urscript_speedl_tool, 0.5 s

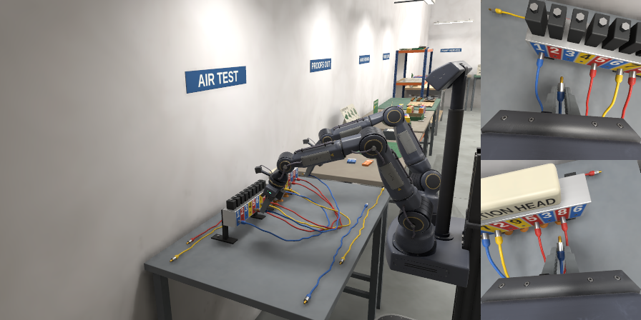R 324 600 1815, -34 90 26, 60 0 80, 13. L 72 600 1384, -39 90 17, 41 0 91, 13. Base. Camera 746, -1 27 96, 100 4 0

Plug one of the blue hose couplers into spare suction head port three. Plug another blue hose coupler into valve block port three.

speedl(in_tool([0.030, -0.031, 0.096, 0.08, 0.00, -0.18]), a=5) # right
rq_move(254) # right
speedl(in_tool([0.031, 0.015, 0.096, -0.09, 0.00, 0.19]), a=5) # left
rq_move(254) # left
set_base([0.000, 0.000, 0.000])
